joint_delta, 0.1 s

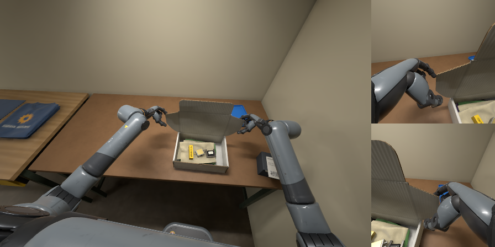R joints 10 23 -7 103 40 -60 30, 618 -202 201, 8 57 -82, 99 -10 3, 31, tips 17 13 123, 26 79 125, 6 44 75, -13 40 67. L joints 9 36 -17 106 37 -51 50, 611 202 198, 12 -56 -82, -98 -20 -1, 33, tips 17 -13 123, 27 -80 125, 6 -44 75, -13 -40 67. Torso joints 833. Base. Head 9 49. Camera 127 11 745, 65 10 -75, 15 -99 0

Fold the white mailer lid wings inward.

R504491515498508507515500t500499500i500500500m500500500r500500500 L499475503503481509527501t500500500i501500500m500500500r500500500 B500500500
